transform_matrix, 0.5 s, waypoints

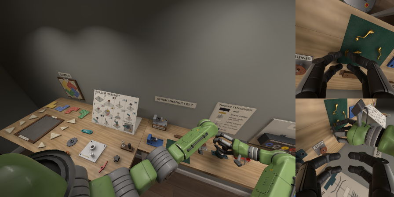R 564 -249 143, 45 75 -48, 3 52 85, 16, tips 18 -16 130, 18 16 131, -18 15 131, -18 -16 131. L 556 -123 25, 10 16 -98, -29 95 13, 10, tips 18 13 146, 18 -13 147, -18 -13 146, -18 13 147. Base. Camera 117 26 704, 77 26 -59, 32 -95 0
right matrix: -0.894 0.033 0.448 0.564 0.397 0.524 0.754 -0.249 -0.210 0.851 -0.482 0.143; gripper: 0.016; thumb: 0.018 -0.016 0.130; index: 0.018 0.016 0.131; middle: -0.018 0.015 0.131; ring: -0.018 -0.016 0.131
left matrix: -0.953 -0.286 0.097 0.556 -0.269 0.950 0.162 -0.123 -0.138 0.128 -0.982 0.025; gripper: 0.010; thumb: 0.018 0.013 0.146; index: 0.018 -0.013 0.147; middle: -0.018 -0.013 0.146; ring: -0.018 0.013 0.147
base: 0.000 0.000 0.000

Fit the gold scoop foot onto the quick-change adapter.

right matrix: -0.894 0.033 0.447 0.564 0.397 0.524 0.754 -0.249 -0.209 0.851 -0.482 0.142; middle: -0.018 0.015 0.130
left matrix: -0.954 -0.285 0.096 0.556 -0.267 0.949 0.168 -0.123 -0.139 0.135 -0.981 0.027; gripper: 0.000; thumb: 0.018 0.005 0.147; index: 0.018 -0.006 0.147; middle: -0.018 -0.005 0.147; ring: -0.018 0.005 0.147
